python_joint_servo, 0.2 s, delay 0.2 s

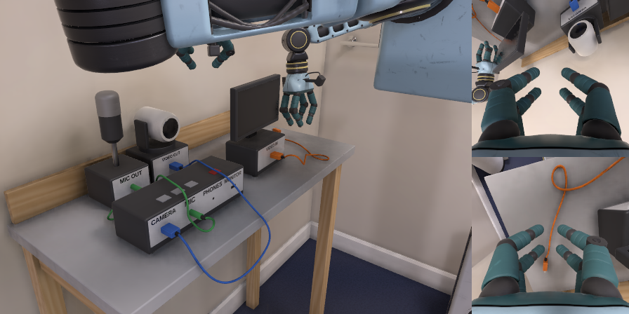R joints 75 58 -97 101 86 -77 -34, 421 -260 78, -16 4 -99, 22 98 1, 19, tips 19 -17 131, 19 18 131, -19 17 131, -19 -17 131. L joints 72 63 -68 135 66 -62 -56, 461 96 299, 52 -45 -72, 64 76 -2, 31, tips 19 24 131, 19 -24 131, -19 -23 131, -19 23 131. Torso joints 753. Base. Camera -66 675 417, 56 -73 -40, -79 -61 0
right.servo_j([1.309, 1.016, -1.693, 1.766, 1.503, -1.344, -0.601])
right.gripper.move(0.019)
right.move_thumb(0.019, -0.017, 0.131)
right.move_index(0.019, 0.018, 0.131)
right.move_middle(-0.019, 0.017, 0.131)
right.move_ring(-0.019, -0.017, 0.131)
left.servo_j([1.256, 1.098, -1.179, 2.348, 1.160, -1.085, -0.981])
left.gripper.move(0.031)
left.move_thumb(0.019, 0.024, 0.131)
left.move_index(0.019, -0.024, 0.131)
left.move_middle(-0.019, -0.023, 0.131)
left.move_ring(-0.019, 0.023, 0.131)
torso.move(0.753)
base.move(0.000, 0.000, 0.000)

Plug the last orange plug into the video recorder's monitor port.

right.servo_j([1.291, 0.690, -1.657, 1.038, 1.606, -1.348, -0.947])
right.move_middle(-0.019, 0.018, 0.131)
right.move_ring(-0.019, -0.018, 0.131)
left.servo_j([1.260, 1.106, -1.178, 2.375, 1.100, -1.134, -0.887])
left.move_thumb(0.018, 0.023, 0.131)
left.move_index(0.019, -0.023, 0.130)
torso.move(0.754)
